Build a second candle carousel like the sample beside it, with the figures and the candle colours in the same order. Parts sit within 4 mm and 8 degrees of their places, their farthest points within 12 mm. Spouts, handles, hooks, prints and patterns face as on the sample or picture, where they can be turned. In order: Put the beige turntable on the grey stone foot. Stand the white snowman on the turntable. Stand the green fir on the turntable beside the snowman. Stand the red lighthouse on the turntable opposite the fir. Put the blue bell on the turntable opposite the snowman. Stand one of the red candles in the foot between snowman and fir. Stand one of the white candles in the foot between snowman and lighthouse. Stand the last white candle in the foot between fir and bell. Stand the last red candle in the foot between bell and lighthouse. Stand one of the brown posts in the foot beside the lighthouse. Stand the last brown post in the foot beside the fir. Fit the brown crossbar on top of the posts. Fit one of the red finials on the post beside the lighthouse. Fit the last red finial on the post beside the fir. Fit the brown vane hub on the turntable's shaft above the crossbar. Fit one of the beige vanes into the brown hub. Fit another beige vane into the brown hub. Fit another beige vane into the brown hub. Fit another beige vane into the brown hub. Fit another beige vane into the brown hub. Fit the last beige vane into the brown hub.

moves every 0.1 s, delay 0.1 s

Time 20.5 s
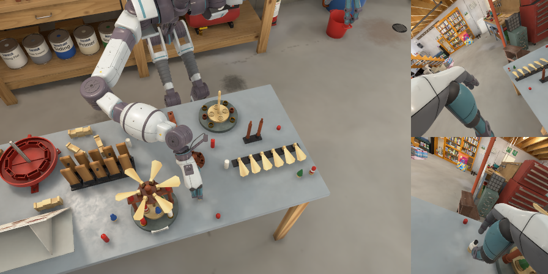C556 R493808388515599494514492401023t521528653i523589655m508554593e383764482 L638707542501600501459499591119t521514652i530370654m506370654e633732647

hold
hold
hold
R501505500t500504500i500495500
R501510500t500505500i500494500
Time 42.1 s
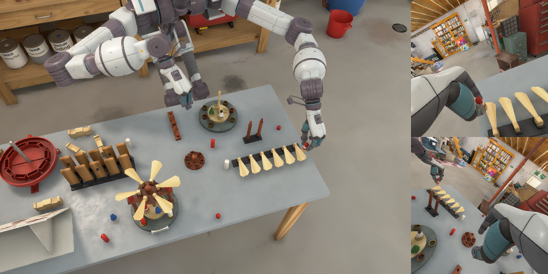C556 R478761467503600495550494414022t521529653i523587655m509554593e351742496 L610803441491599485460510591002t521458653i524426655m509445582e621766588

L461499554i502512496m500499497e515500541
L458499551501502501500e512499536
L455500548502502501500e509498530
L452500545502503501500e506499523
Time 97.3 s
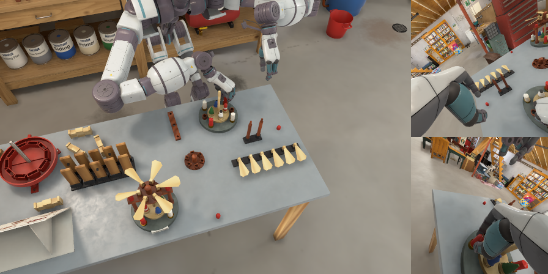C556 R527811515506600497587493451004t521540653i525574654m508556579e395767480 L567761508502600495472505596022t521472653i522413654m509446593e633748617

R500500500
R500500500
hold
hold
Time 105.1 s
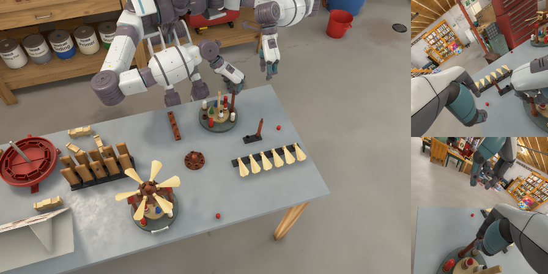C556 R534785503507600496588492453000t521546653i525571655m509556579e400751477 L567761508502600495472505596022t521472653i522413654m509446593e633748617

R500506500500500500500
hold
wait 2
R500511499t503513496i502487496e498502500
R500516499t503515495i502484495
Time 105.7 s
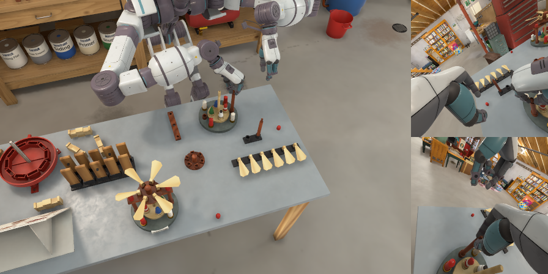C556 R534786503507600496588492453000t521546653i525571655m509556579e399752477 L567761508502600495472505596022t521472653i522413654m509446593e633748617

R500519499i502484494
R500518499
R500514500t504515495
R500512500t502515495
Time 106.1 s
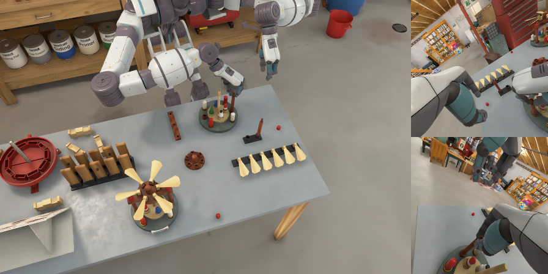C556 R534789503507600496588491453000t521547653i524571655m509556579e399753477 L567761508502600495472505596022t521472653i522413654m509446593e633748617

R500507500
R500503499
R500502499
R500502500
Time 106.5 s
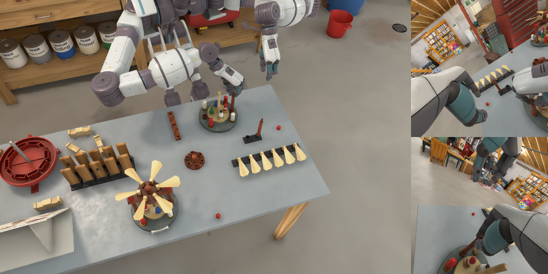C556 R534789503507600496588492453000t521547653i524571655m509556579e399753477 L568761508502600495472505596022t521472653i522413654m509446593e633748617

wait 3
Rt501508498i501492498
R500501500t500501500i500500501
Rt500499500i500501500
hold
Rt500499500i500500499
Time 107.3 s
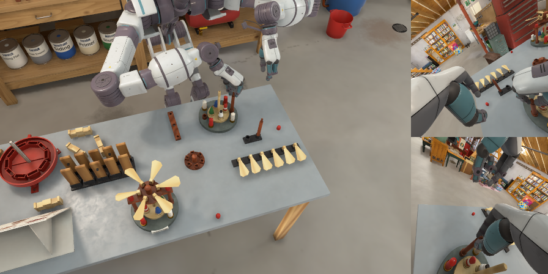C556 R534789503507600496588492453000t520546653i524573656m509556579e399753477 L568761508502600495472505596022t521472653i522413654m509446593e633748617

R501499500t500499500i500501500
R501488499t500495500i499505500m500500501
R502477498t501488500i499510500m500501504e502485499
R506472492t501486500i498512500m500498508e505482499
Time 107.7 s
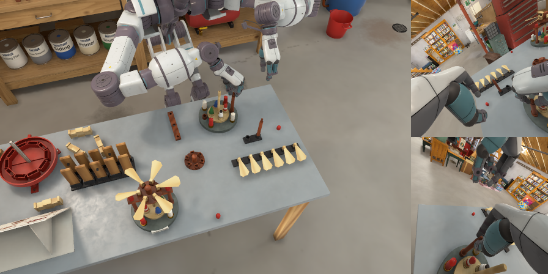C556 R534787503507600496588492453001t520544653i524575655m509556579e399752477 L568761507502600495472505596022t521472653i522413654m509446593e633748617

R513476484t501490500i499508500m500498510e511485499
R523484472e516492498
R533492460m500501504e524495498
R539499453501499500500m500500503
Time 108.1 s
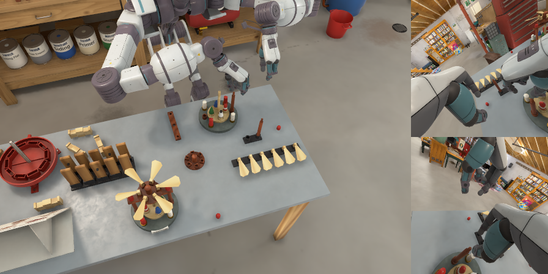C556 R539778497507600496588492453018t521531653i522586655m509554589e403746477 L567761508502600495472505596022t521472653i522413654m509446593e633748617

R540503451m500500503
R537508454500499500500
R533511459e527505499
R527512467e522504500
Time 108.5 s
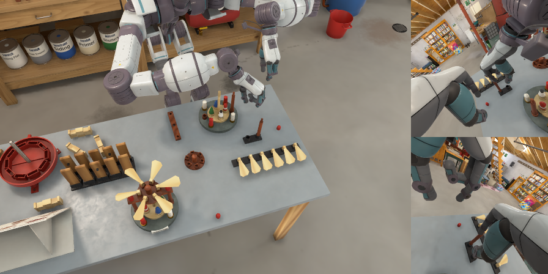C556 R554778478505600498588494454019t521531653i522586655m509554592e415748476 L568761507502600495472505596022t521472653i522413654m509446593e633748617

R521511475e517505500
R514507483499499499500e511504501
R508507490
R504502495
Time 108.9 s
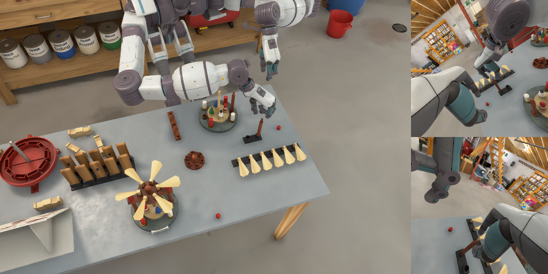C556 R563783467505600498589494454019t521531653i522586655m509554592e423749476 L568762508502600495472505596022t521472653i522413654m509446593e633748617

hold
hold
hold
hold
R499504500t500503500i500496500
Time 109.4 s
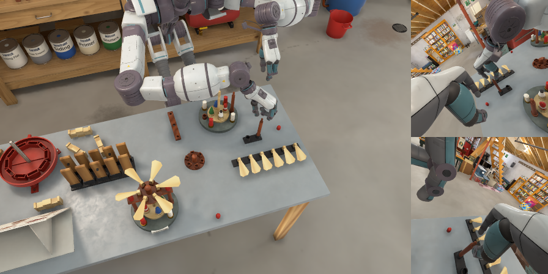C556 R564783466506600497589494455019t521531653i522586655m509554592e424750476 L568761508502600495472505596022t521472653i522413654m509446593e633748617

R499508499t500504500i500494500
R500513499t500504500i501494500
R500515499t500504500i501494500
R500515500i501494500
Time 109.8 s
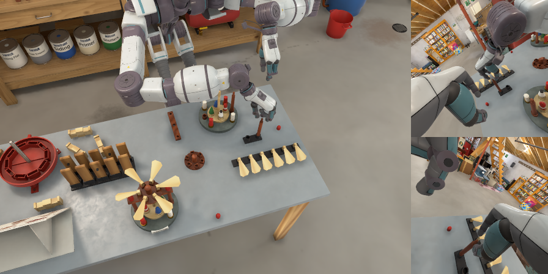C556 R564787465506600497589493455012t521535653i523580655m509554592e423751476 L568761508502600495472505596022t521472653i522413654m509446593e633748617

R500512500t500503500i501494500
R500507500t500503500i501494500
R500504500t500504500i501494500
R500502500t500504500i500495500
